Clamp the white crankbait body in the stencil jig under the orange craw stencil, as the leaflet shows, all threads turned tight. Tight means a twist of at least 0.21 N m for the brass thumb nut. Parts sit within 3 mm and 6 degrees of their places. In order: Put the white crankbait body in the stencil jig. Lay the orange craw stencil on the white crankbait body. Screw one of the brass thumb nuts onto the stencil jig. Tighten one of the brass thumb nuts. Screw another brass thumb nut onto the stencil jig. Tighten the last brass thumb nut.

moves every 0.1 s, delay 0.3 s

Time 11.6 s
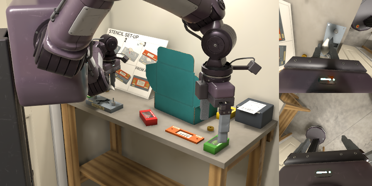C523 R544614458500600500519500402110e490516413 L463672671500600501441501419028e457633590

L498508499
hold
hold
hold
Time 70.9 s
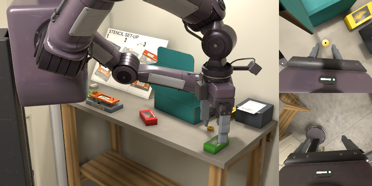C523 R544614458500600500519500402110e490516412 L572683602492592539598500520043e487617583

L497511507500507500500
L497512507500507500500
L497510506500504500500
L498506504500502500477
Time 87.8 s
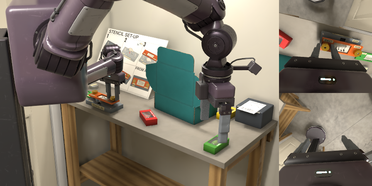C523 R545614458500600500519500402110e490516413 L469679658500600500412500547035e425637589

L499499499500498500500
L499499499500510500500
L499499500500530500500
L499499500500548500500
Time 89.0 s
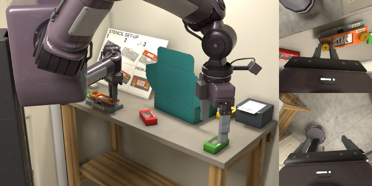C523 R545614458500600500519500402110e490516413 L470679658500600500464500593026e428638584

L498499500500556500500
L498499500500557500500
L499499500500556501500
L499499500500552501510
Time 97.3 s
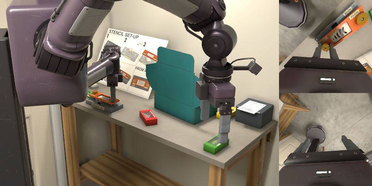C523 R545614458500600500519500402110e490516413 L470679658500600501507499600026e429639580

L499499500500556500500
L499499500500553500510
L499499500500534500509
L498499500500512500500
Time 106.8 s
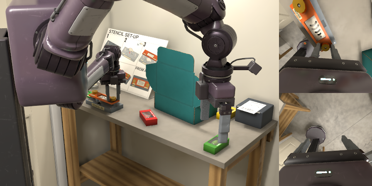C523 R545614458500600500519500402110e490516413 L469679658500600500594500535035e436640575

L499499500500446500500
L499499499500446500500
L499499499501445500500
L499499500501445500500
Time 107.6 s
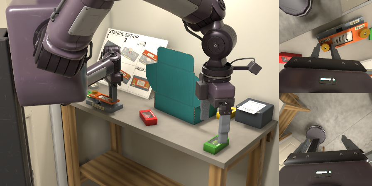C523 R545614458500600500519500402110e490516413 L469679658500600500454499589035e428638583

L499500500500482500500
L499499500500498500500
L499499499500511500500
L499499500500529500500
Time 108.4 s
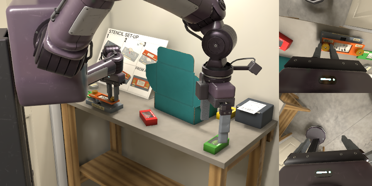C523 R545614458500600500519500402110e490516413 L470680658500600500426500568027e426637587

L499499500500554500500
L498499500500554500500
L498499500500554500500
L498499500500554500500
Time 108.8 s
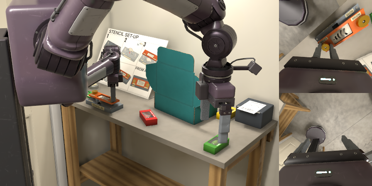C523 R545614458500600500519500402110e490516413 L470680658500600500501500600027e429638582

L499499500500554500500
L499499500500555500500
L499499500500551500510
L499499500500532500509
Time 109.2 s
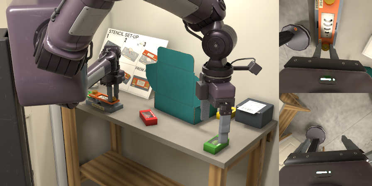C523 R545614458500600500519500402110e490516413 L470680658500600500575500566026e432639577

L499499500500512500500
hold
hold
hold
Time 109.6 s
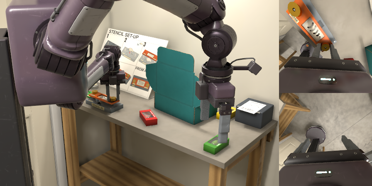C523 R545614458500600500519500402110e490516413 L469679658500600501599500512036e436639575

hold
L499500500500476500500
L499500500500452500500e494500505
L498499500500444500500
L498499499500443500500
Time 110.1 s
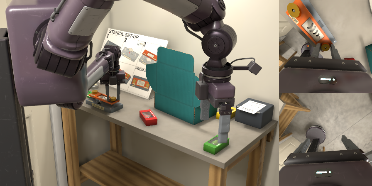C523 R545614458500600500519500402110e490516413 L470680658500600500599500516035e436639575

L499499499500443500500
L500500499500443499500
L499500500500444499500
L499499500500444500500
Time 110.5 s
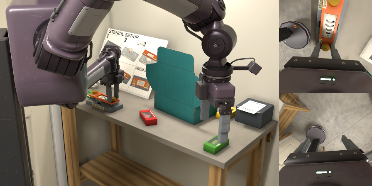C523 R545614458500600500519500402110e490516413 L469679658499600500552500585035e432639577

L499499500500444500500
L499500499500443500500
L499499499500443500500
L499499500500444500500
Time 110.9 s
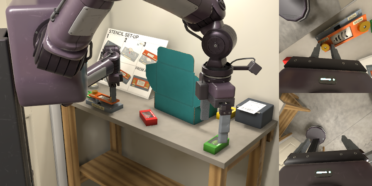C523 R545614458500600500519500402110e490516413 L469679658500600500469500595035e429638582

L499500500500444500500
L499500500500446500465
L499499500500463500500
L499499499500482500500
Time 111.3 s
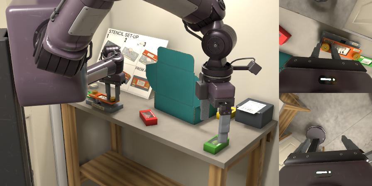C523 R545614458500600500519500402110e490516413 L469680658500600500407500537035e425637588

L499499499500497500500
L499499499500510500500
L499499499500527500500
L499499499500541500500
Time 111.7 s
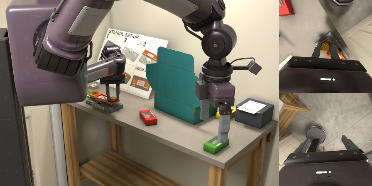C523 R545614458500600500519500402110e490516413 L470680658500600500400500491027e423635593

L499499499500546500500
L499499499500547500500
L499499500500547500500
L498499500500547500500
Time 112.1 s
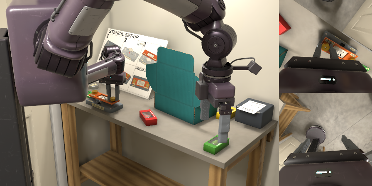C523 R545614458500600500519500402110e490516413 L470680658500600500407500536027e424636590

L498499500500548500500
L498499500500547500500
L499499500500547500500
L499500500500546500500
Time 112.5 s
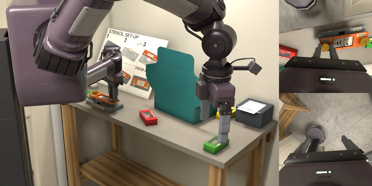C523 R545614458500600500519500402110e490516413 L470680658500600500453500588027e427638585

L500500500500546500500
L499500500500544500500
L499500500500527500500
L500499500500510500500
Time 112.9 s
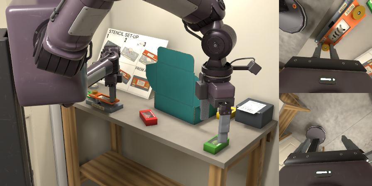C523 R544614458500600500519500402110e490516413 L469680658500600500521500598028e430639580

hold
hold
L499499500500501499516
hold
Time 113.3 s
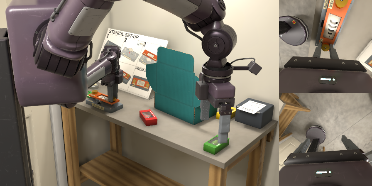C523 R545614458500600500519500402110e490516413 L469680658499600500551500586027e431639579

L499499500500501500500
hold
L499500499
hold
L499496499
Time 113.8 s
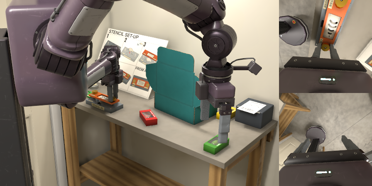C523 R545614458500600500519500402110e490516413 L469679658500600500551500586037e431639578

L499490500e501500501
L498480499502500498527
L497467497506500496500
L496459496510500494500
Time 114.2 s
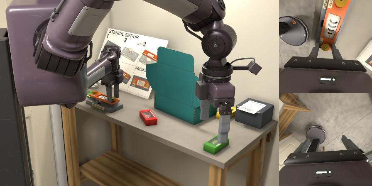C523 R545614458500600500519500402110e490516413 L469679658500600500552500586043e431639578

L495458495512500492500
L496466495512500493500
L498479498509500494500
L499493500505500496500
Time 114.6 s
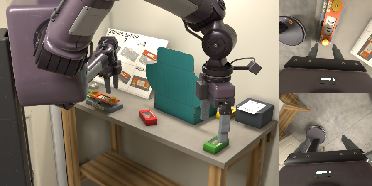C523 R545614458500600500519500402110e490516413 L469666657505599509551490585056e429639575

L501504503
L501508503501500500500
hold
hold
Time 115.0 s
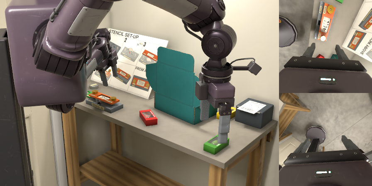C523 R544614458500600500519500402110e490516413 L468656656514596523550473583070e429640568

hold
hold
hold
hold
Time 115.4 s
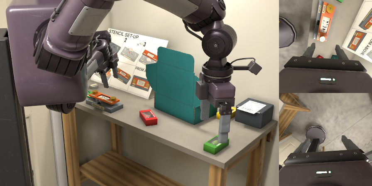C523 R545614458500600500519500402110e490516413 L468658657514596524550473582070e429640567

hold
hold
hold
hold
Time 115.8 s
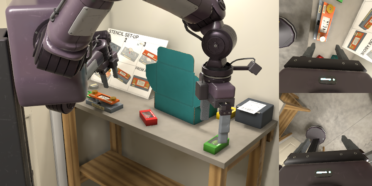C523 R545614458500600500519500402110e490516413 L468658656514596524550473582070e429640567

hold
hold
hold
hold
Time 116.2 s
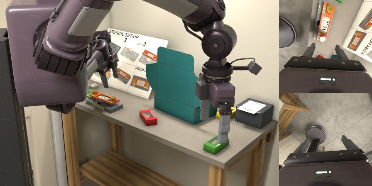C523 R545614458500600500519500402110e490516413 L468658656514596524550473582070e429640567

done
